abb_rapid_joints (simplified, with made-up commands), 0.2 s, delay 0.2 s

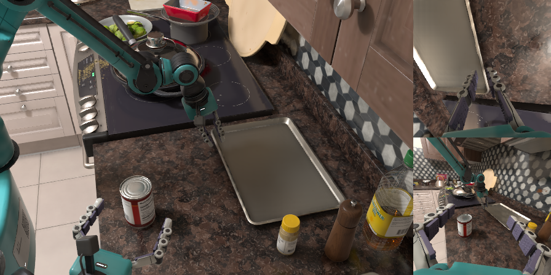R joints 50 26 160 86 111 96, 391 -238 246, 48 88 -7, 87 -48 -13, 116. L joints -3 37 137 -1 71 93, 650 147 53, 32 0 -95, -95 1 -32, 23. Torso joints 211. Camera 395 -735 828, 19 74 -65, 97 -25 0
T_ROB_R: MoveAbsJ [50.0,26.3,160.0,85.8,111.5,96.0], v10, fine, tool0;
T_ROB_R: g_MoveTo 116.0;
T_ROB_L: MoveAbsJ [-3.3,37.2,137.4,-1.3,71.0,93.2], v10, fine, tool0;
T_ROB_L: g_MoveTo 23.1;
Set_torso [211.2];

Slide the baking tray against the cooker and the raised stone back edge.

T_ROB_R: MoveAbsJ [50.0,24.7,158.2,85.7,111.5,96.0], v40, fine, tool0;
T_ROB_L: MoveAbsJ [-3.3,36.5,136.4,-1.2,71.1,93.2], v20, fine, tool0;
Set_torso [193.8];
